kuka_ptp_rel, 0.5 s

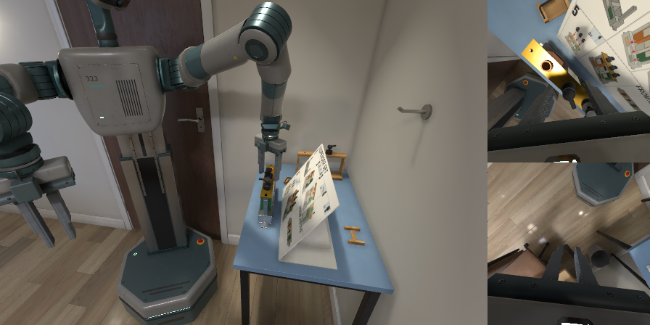R joints 90 24 -89 102 -89 91 -123, 582 -57 1067, 0 0 -100, -36 93 0, 26. L joints 112 24 129 136 -66 -43 137, 239 535 923, 1 1 -100, 87 49 1, 74. Torso joints 800. Base. Camera 1012 246 1431, -85 20 -48, 23 97 -1

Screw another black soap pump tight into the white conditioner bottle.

R: PTP_REL {A1 0.02, A2 -0.01, A3 0.00, A4 0.07, A5 0.00, A6 0.01, A7 0.09}
L: PTP_REL {A1 0.01, A2 0.00, A3 -0.08, A4 -0.11, A5 -0.31, A6 0.02, A7 0.13}
L: GRIP(40.2)
